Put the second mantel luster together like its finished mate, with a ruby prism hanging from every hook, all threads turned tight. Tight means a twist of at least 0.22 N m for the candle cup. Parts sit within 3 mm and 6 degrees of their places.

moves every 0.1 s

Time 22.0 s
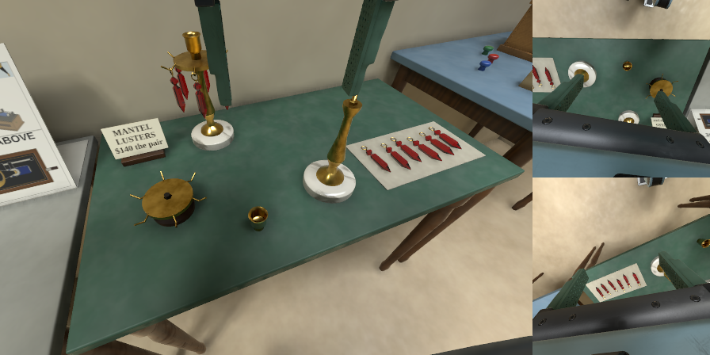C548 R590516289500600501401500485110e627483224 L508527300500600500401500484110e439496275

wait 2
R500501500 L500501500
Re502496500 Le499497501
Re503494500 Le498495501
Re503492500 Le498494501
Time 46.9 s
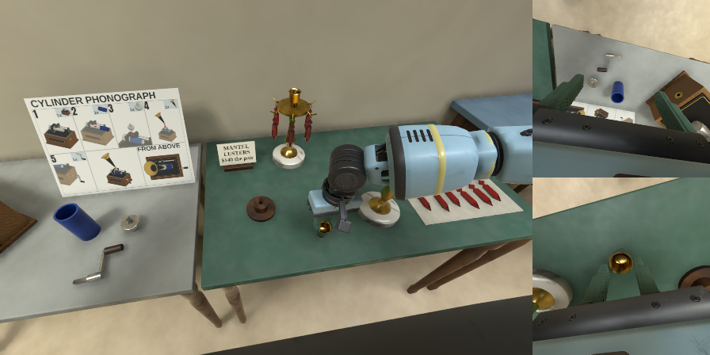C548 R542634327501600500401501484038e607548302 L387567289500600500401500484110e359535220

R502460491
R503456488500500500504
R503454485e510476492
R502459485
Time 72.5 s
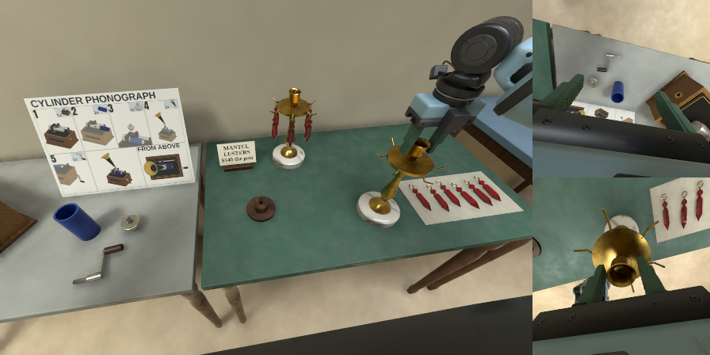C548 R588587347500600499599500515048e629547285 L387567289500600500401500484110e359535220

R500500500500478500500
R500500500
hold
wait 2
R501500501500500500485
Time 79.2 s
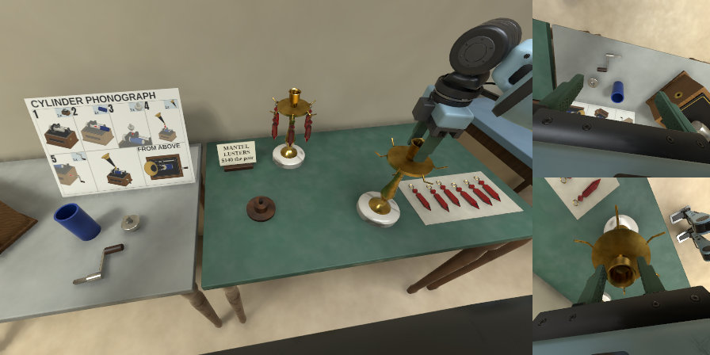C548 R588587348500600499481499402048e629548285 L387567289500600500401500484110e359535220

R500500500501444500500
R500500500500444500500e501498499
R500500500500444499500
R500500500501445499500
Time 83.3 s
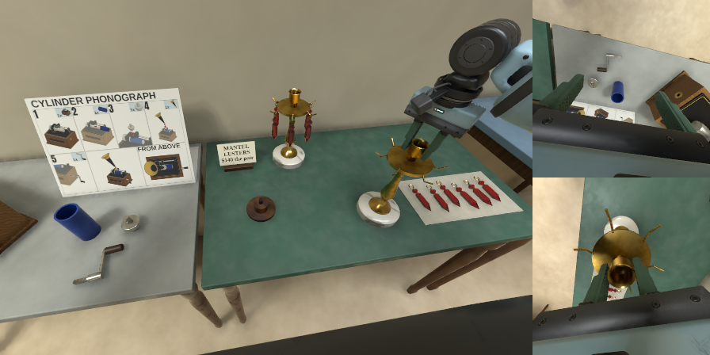C548 R588588348500600499446501584036e629549285 L387567289500600500401500484110e359535220

R501500501500556500500
R501500501500556500500
R501500501500554500500e501499499
R501500500500548500500
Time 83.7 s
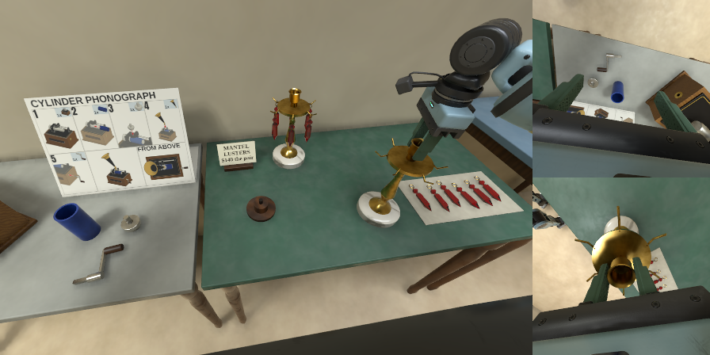C548 R588587348500600499527501596036e629548285 L387567289500600500401500484110e359535220

R501500500500538500512
R501500500500522500500
hold
hold
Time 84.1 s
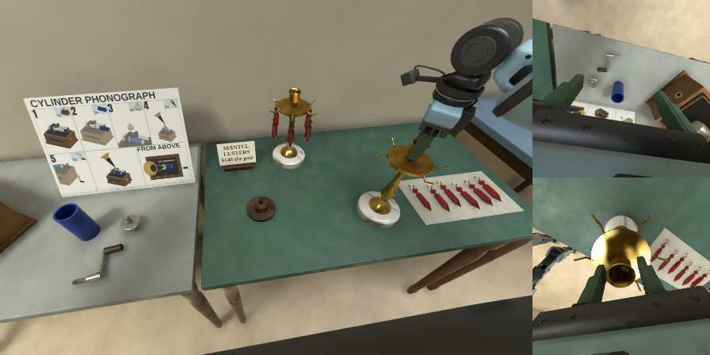C548 R588587348500600499559500581048e629548285 L387567289500600500401500484110e359534220

R500500500500497500500
R500500500500485500500
R500500500500470500500
R500500500500457500500
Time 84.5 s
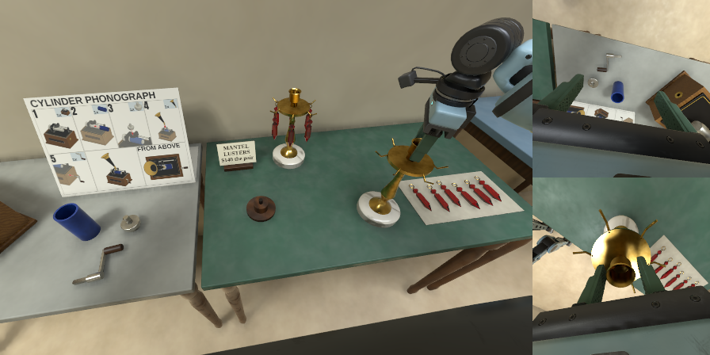C548 R588587347500600499539501592048e629549285 L387567289500600500401500484110e359534220

R499500500500448500500e500497500
R499500500500445500500
R500500500500444500500
R501501500500444500500
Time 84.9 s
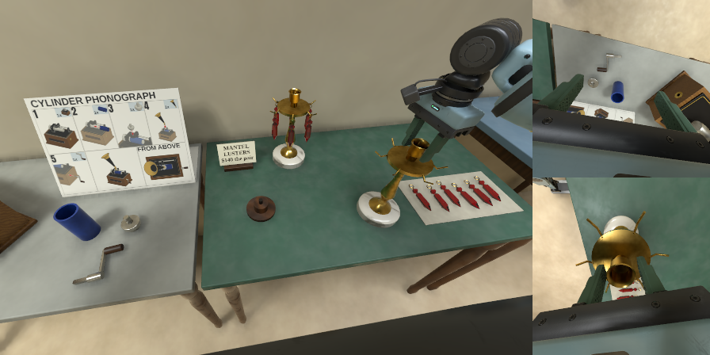C548 R588588348500600499460501592048e629548285 L387567289500600500401500484110e359535220

R500500500500444500500
R500500500500444500500e500497500
R500500500500444500500
R500500500500445500500
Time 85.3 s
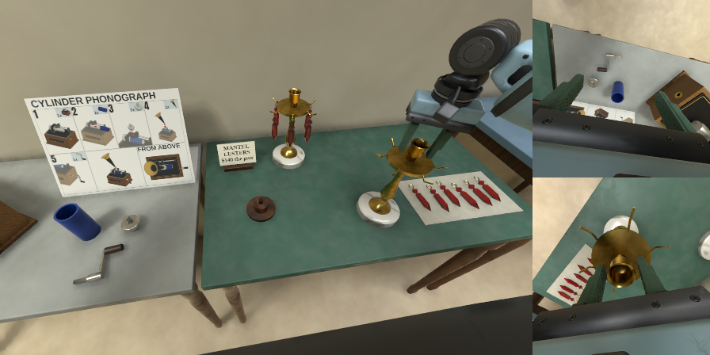C548 R588588348500600499409501541048e629548285 L387567289500600500401500484110e359535220

R500501500500445500500
R500500500500444500500e501499499
R500500500500444500500
R500499500501444500500
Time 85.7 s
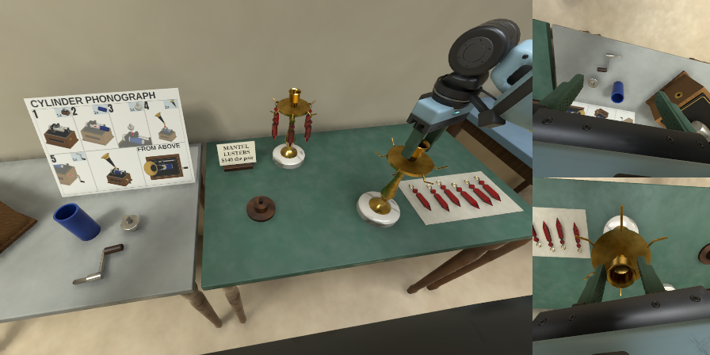C548 R588588348500600498414500449048e628548285 L387567289500600500401500484110e359535220

R500500500501445500500e501498499
R501500500500444500500
R500500500500444500500
R500500500500444500500
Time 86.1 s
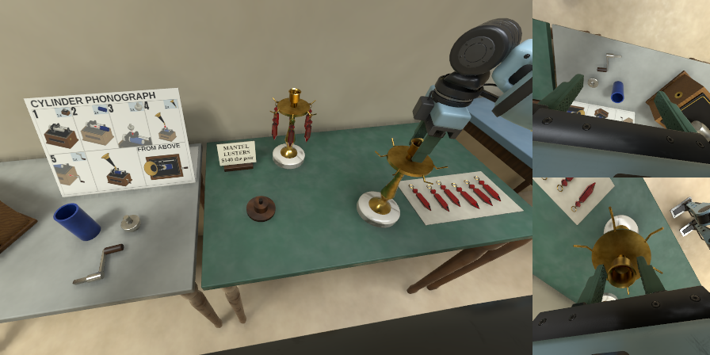C548 R588587348500600499470499405048e629548285 L387567289500600500401500484110e359535220

R500500500500444500500e501497499
R500500500501445500500
R500500500501445500500
R500500500500444500500
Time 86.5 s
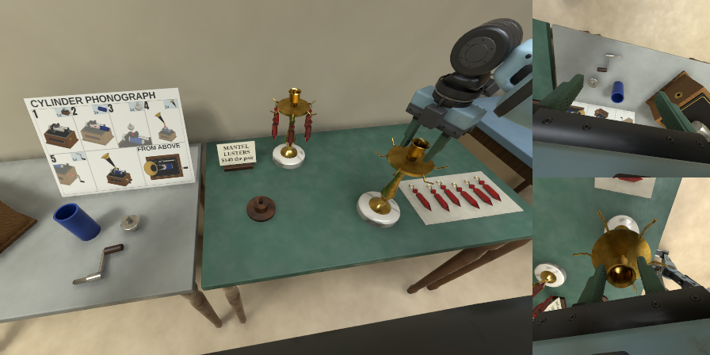C548 R588588348500600499560499420048e629547284 L387567289500600500401500484110e359535220

R500500501500444500500
R500500500501445500500e501497499
R500500500501446500500
R500499500500452500500
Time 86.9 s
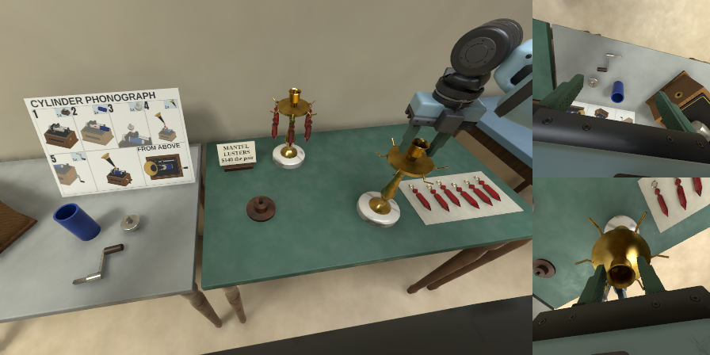C548 R588587348500600500600500491048e629547284 L387567289500600500401500484110e359535220

R499501500500462500500
R500500500500478500500
hold
R500500500
